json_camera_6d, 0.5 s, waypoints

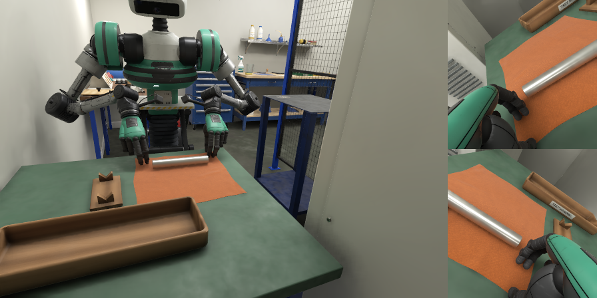R -267 28 809, 6 92 38, 34 34 -88, 36, tips 15 22 124, 24 72 125, 6 73 126, -10 41 66, -22 39 60. L -54 9 888, -14 94 30, -34 -33 88, 35, tips 15 -22 124, 24 -72 125, 7 -72 125, -10 -40 66, -22 -39 60. Base. Camera 1215, 5 -93 -37
{"right": {"position": [-0.267, 0.028, 0.809], "rotation": [0.939, -0.184, 0.290, 0.337, 0.341, -0.877], "gripper": 0.036, "thumb": [0.015, 0.022, 0.124], "index": [0.024, 0.072, 0.125], "middle": [0.006, 0.073, 0.126], "ring": [-0.010, 0.041, 0.066], "little": [-0.022, 0.039, 0.060]}, "left": {"position": [-0.054, 0.009, 0.888], "rotation": [-0.929, -0.023, -0.370, -0.342, -0.329, 0.880], "gripper": 0.035, "thumb": [0.015, -0.022, 0.124], "index": [0.024, -0.072, 0.125], "middle": [0.007, -0.072, 0.125], "ring": [-0.010, -0.040, 0.066], "little": [-0.022, -0.039, 0.060]}, "base": [0.000, 0.000, 0.000]}

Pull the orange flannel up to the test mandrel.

{"right": {"position": [-0.265, 0.033, 0.803], "rotation": [0.940, -0.183, 0.289, 0.337, 0.344, -0.876], "gripper": 0.019, "thumb": [0.015, 0.029, 0.124], "index": [0.024, 0.064, 0.125], "middle": [0.006, 0.062, 0.125], "ring": [-0.010, 0.041, 0.066], "little": [-0.022, 0.039, 0.060]}, "left": {"position": [-0.051, 0.015, 0.883], "rotation": [-0.929, -0.023, -0.370, -0.342, -0.331, 0.880], "gripper": 0.018, "thumb": [0.015, -0.029, 0.124], "index": [0.024, -0.062, 0.125], "middle": [0.007, -0.062, 0.125], "ring": [-0.010, -0.040, 0.066], "little": [-0.021, -0.039, 0.060]}, "base": [0.000, 0.000, 0.000]}
